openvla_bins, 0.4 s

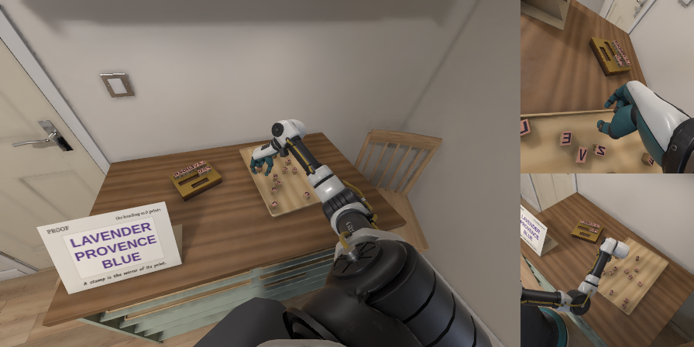R 3 -5 791, -3 76 65, -98 -14 13, 17, tips 16 24 124, 16 70 126, 6 43 74, -10 40 66, -21 39 60. Base. Head -40 42. Camera 1470, 1 -72 -69

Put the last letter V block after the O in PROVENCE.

174 139 131 125 103 104 46 128 128 128 128 128 128 128 128 128 128 128 128 128 128 128 128 128 128 128 128
